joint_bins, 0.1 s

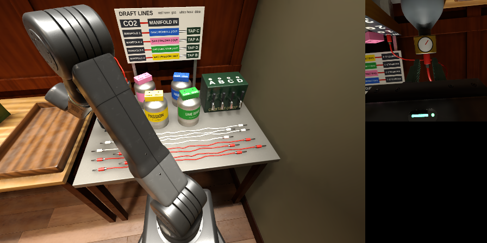R joints -49 39 93 -109 43 131, 591 419 299, 94 9 -32, -10 100 0, 26. Torso joints 403. Base. Head -2 45. Camera -87 -1 697, 71 -3 -71, -4 -100 0

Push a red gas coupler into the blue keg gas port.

126 119 138 133 125 121 59 128 128 128 128 128 128
